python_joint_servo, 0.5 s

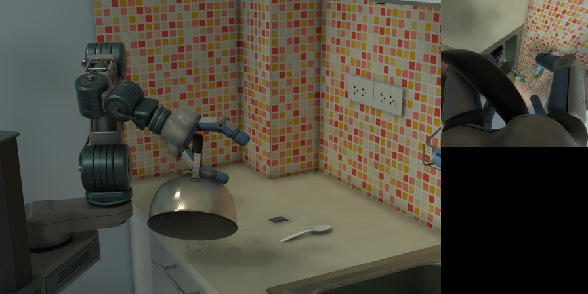R joints 55 104 -32 143 -70 23 1, 107 -473 1159, 16 -87 -47, -30 -50 81, 112, tips 0 -65 158, 68 0 158, 0 67 158, -62 0 158. Torso joints 582. Camera -1181 -941 1589, 90 34 -28, 35 -94 -3
arm.servo_j([0.963, 1.807, -0.565, 2.500, -1.218, 0.394, 0.010])
arm.gripper.move(0.112)
arm.move_thumb(0.000, -0.065, 0.158)
arm.move_index(0.068, 0.000, 0.158)
arm.move_middle(0.000, 0.067, 0.158)
arm.move_ring(-0.062, 0.000, 0.158)
torso.move(0.582)

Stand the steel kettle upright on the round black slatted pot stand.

arm.servo_j([1.042, 1.728, -0.439, 2.375, -1.270, 0.469, 0.157])
arm.gripper.move(0.136)
arm.move_thumb(0.000, -0.087, 0.151)
arm.move_ring(-0.098, 0.000, 0.146)
